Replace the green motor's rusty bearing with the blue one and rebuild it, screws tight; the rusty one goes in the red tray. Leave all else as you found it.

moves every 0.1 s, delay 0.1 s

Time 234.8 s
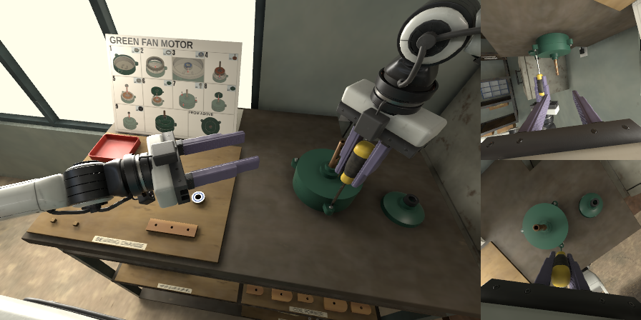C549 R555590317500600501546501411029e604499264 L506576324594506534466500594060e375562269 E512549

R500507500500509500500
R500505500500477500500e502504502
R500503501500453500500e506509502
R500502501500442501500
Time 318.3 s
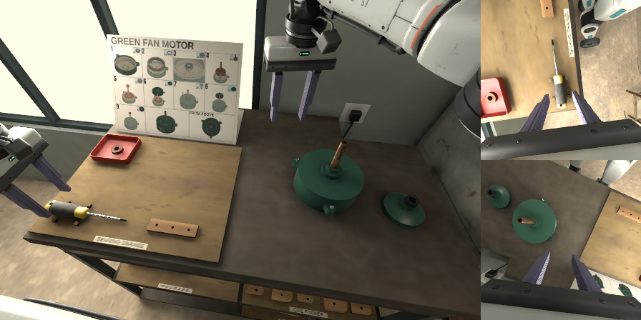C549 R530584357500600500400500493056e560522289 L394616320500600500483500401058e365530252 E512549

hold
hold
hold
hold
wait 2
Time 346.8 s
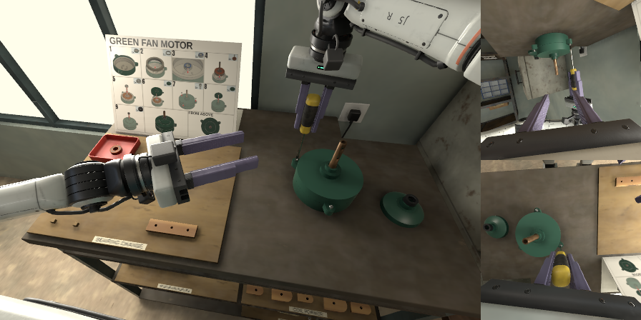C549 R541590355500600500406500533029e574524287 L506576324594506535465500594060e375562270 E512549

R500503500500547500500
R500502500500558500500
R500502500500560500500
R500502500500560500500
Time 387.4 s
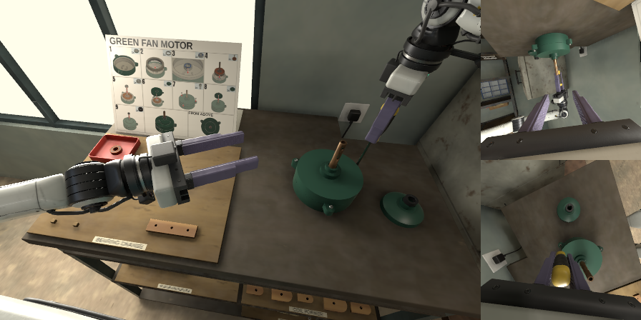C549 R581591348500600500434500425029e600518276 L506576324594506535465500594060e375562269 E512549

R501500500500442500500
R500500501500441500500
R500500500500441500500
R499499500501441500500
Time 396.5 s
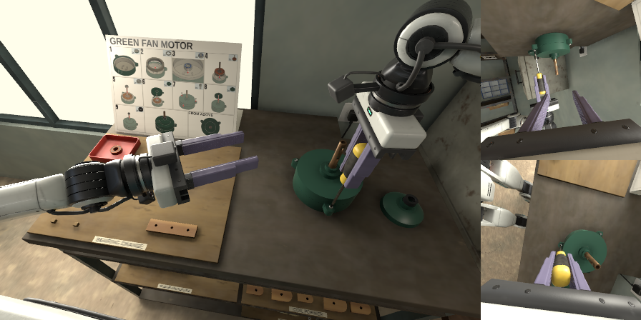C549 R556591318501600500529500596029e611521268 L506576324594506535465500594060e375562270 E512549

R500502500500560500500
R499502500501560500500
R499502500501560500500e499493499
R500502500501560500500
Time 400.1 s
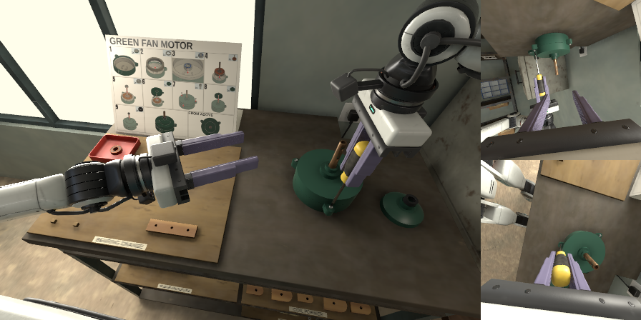C549 R555589317500600501492499600029e611522267 L506576324594506535465500594060e375562269 E512549

R500500500499441500500
R500500500500441500500
R500500500501440500500
R500499500500440500500e500501500
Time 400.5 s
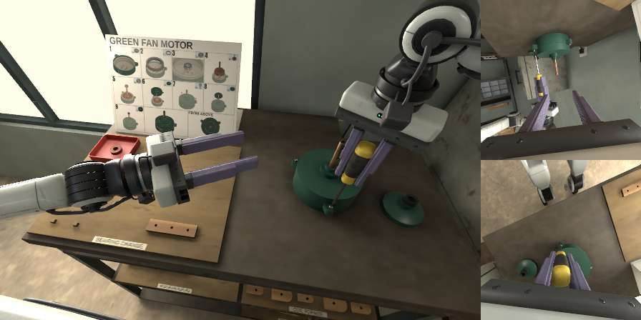C549 R555589317500600501411499546029e612524267 L506576324594506535465500594060e375562270 E512549

R500500500500445499500
R500504501500466499500
R500507500500492500500
R500505500500523500500
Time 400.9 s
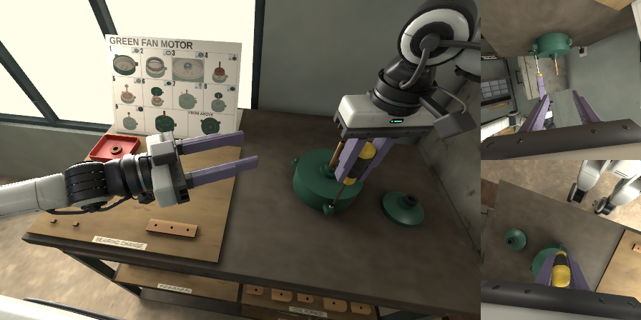C549 R555590317500600500400500496029e612524267 L506576324594506535465500594060e375562270 E512549

R500503500500547500500
R500503500500558500500
R500502500500560500500e500494499
R500502500500560500500
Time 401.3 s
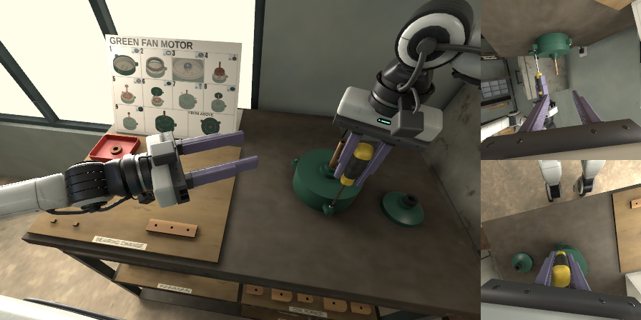C549 R555591317501600501420500560029e612524268 L506576324594506535465500594060e375562270 E512549

R500502500500560500500
R500502499500560501500
R500502499500560501500
R500502499500560500500
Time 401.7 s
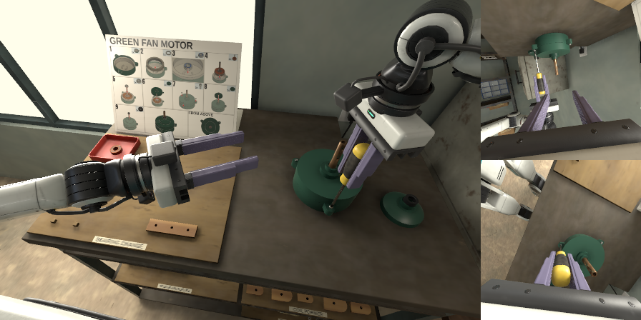C549 R556591317501600500507500600029e611522268 L506576324594506535465500594060e375562270 E512549

R500502500500560500500e500495499
R500502500500561500500
R500502500500561500500
R499502500500560500500e500495499
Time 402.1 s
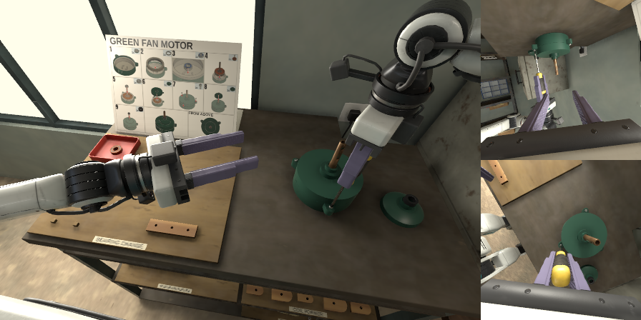C549 R556591317501600499576500565029e611521268 L506576324594506535465500594060e375562270 E512549

R500502500500560500500
R500502500501560500500
R500502500501560500500
R500502500500560500500e500493498
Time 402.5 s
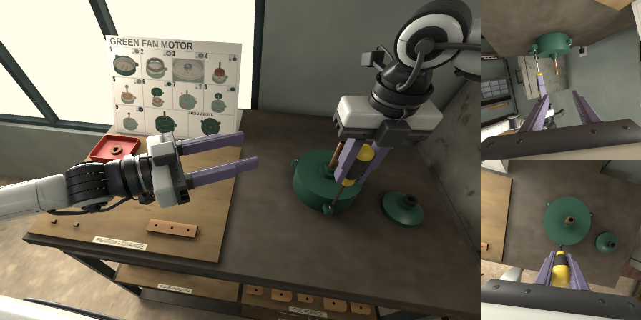C549 R556591317500600499598500482029e611519267 L506576324594506535465500594060e375562270 E512549

R500502500500561500500
R499502500500561500500
R500502500500560500500
R500502500500560500500
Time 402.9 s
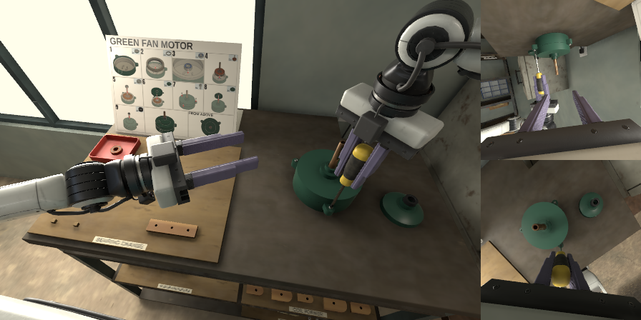C549 R555591317500600500548500412029e610517267 L506576324594506535465500594060e375562270 E512549

R500502500500556500500e498492499
R500502500500535500500
R500502500500513500500
R500502500500503500500
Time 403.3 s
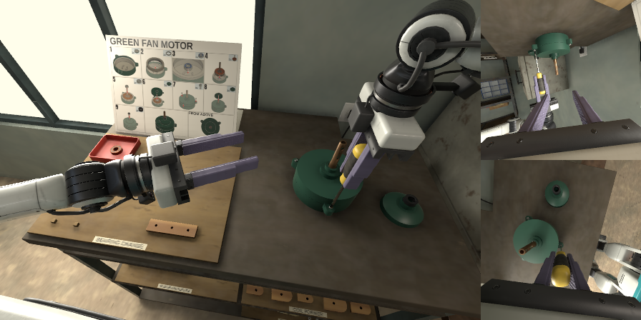C549 R555591317499600500485500401029e610514266 L506576324594506535465500594060e375562270 E512549

hold
R500501500
R500498500
R500495500500496500500
R500494500500475500500
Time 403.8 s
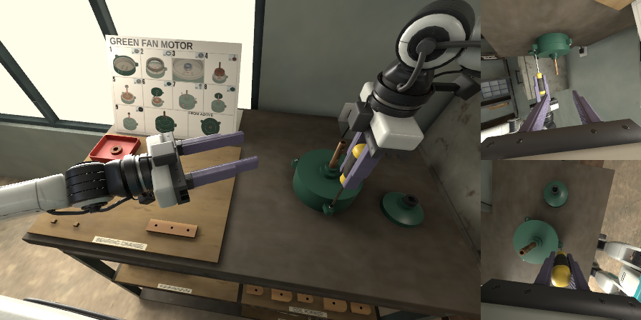C549 R555591317499600500485500401029e610514266 L506576324594506535465500594060e375562269 E512549

R500497500500453500500
R500500500500443500500
R500500500500441500500
R500499500501441500500
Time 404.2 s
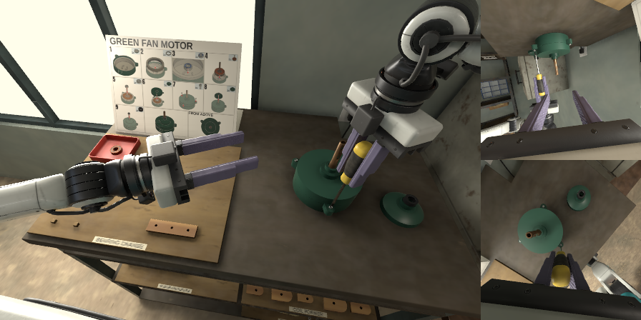C549 R555590317500600499542500409029e610516267 L506576324594506535465500594060e375562269 E512549

R500500500500441500500e501503500
R500500500500441500500
R500500500500441500500
R501500499500440500500
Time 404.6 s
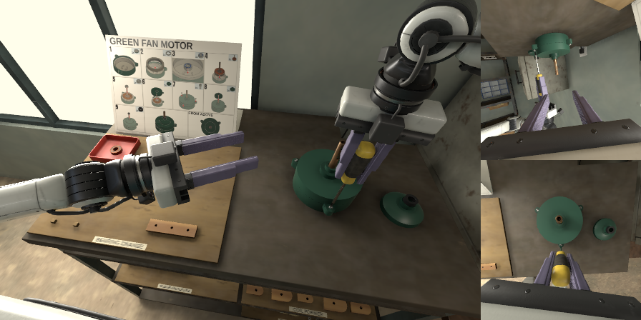C549 R555590317500600500597500475029e611518267 L506576324594506535465500594060e375562269 E512549

R500500500500440500500
R500500500500441500500e500504501
R500500500500441500500
R500500500500441500500
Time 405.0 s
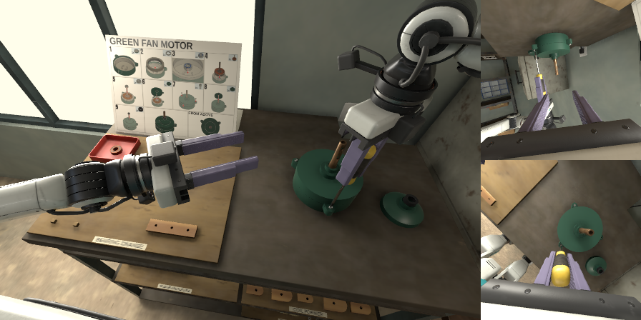C549 R555590317500600500580500560029e611520267 L506576324594506535465500594060e375562269 E512549

R500500500500441500500
R500500500500440500500e500501500
R500500500500440500500
R500499500500441500500
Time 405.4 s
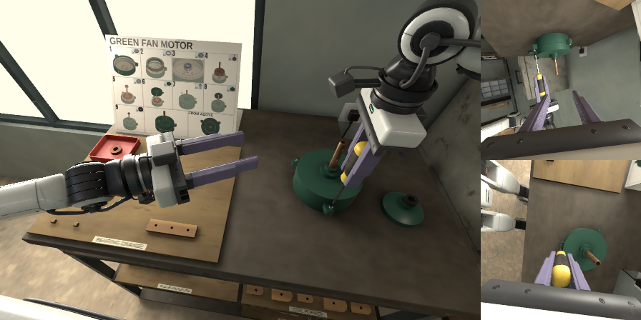C549 R555590317500600500503500600029e611522267 L506576324594506535465500594060e375562269 E512549

R500500500500441500500
R500500501500441499500
R500500500500441499500
R500500500500440500500e500500500
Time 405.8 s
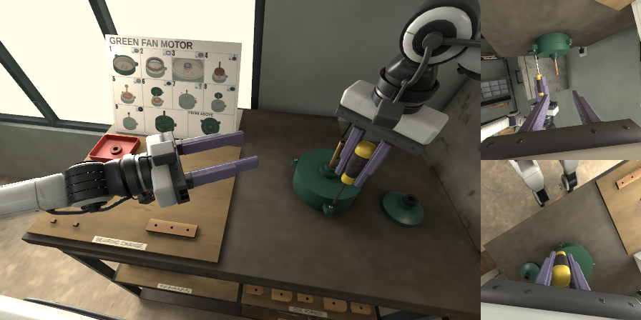C549 R555590317500600501417500556029e612525268 L506576324594506535465500594060e375562270 E512549

R500500500500444500500
R500503500500466500500
R500507500500492500500
R500505500500523500500
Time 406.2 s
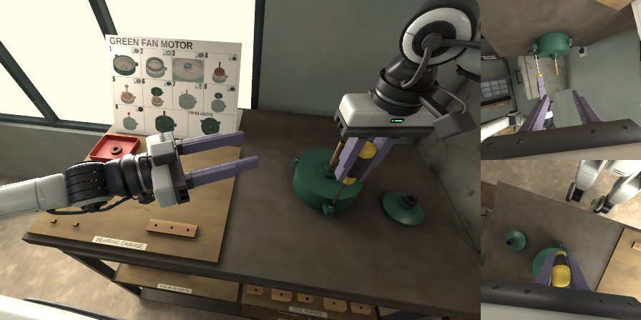C549 R555590317500600501400500497029e612525267 L506576324594506535465500594060e375562270 E512549

R500503500500547500500
R500502500500557500500
R500502500500560500500
R500502500500560500500e499495500
